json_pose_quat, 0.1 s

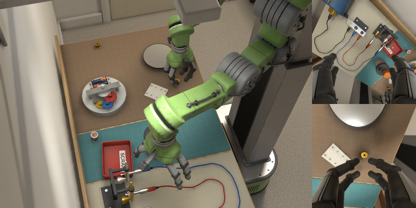R 265 -15 57, -2 8 -100, -98 -18 0, 19, tips 19 -17 147, 18 18 146, -18 18 147, -18 -18 147. L 455 414 271, 0 0 -100, 60 -80 0, 126, tips 18 74 147, 18 -74 147, -18 -74 147, -18 74 147. Base. Camera 616 910 1347, -15 -54 -83, -97 26 1
{"right": {"position": [0.265, -0.015, 0.057], "rotation": [0.027, -0.766, 0.641, 0.033], "gripper": 0.019, "thumb": [0.019, -0.017, 0.147], "index": [0.018, 0.018, 0.146], "middle": [-0.018, 0.018, 0.147], "ring": [-0.018, -0.018, 0.147]}, "left": {"position": [0.455, 0.414, 0.271], "rotation": [0.002, 0.949, 0.314, -0.001], "gripper": 0.126, "thumb": [0.018, 0.074, 0.147], "index": [0.018, -0.074, 0.147], "middle": [-0.018, -0.074, 0.147], "ring": [-0.018, 0.074, 0.147]}, "base": [0.000, 0.000, 0.000]}

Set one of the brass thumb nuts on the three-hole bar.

{"right": {"position": [0.265, -0.015, 0.054], "rotation": [0.028, -0.765, 0.642, 0.033], "gripper": 0.021, "thumb": [0.019, -0.020, 0.147], "index": [0.018, 0.020, 0.146], "middle": [-0.018, 0.020, 0.146], "ring": [-0.018, -0.020, 0.147]}}
